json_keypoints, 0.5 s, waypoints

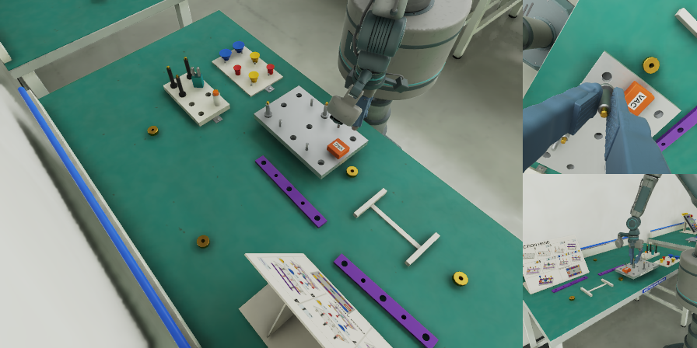R 398 198 949, 1 -1 -100, 93 37 0, 10. Base. Camera 942 549 1652, -31 -45 -84, -79 61 -3
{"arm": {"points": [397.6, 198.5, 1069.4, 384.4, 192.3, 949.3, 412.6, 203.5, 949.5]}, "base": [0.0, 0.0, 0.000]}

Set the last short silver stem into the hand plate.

{"arm": {"points": [395.1, 201.4, 1066.9, 386.5, 197.9, 946.8, 405.1, 205.3, 946.9]}}
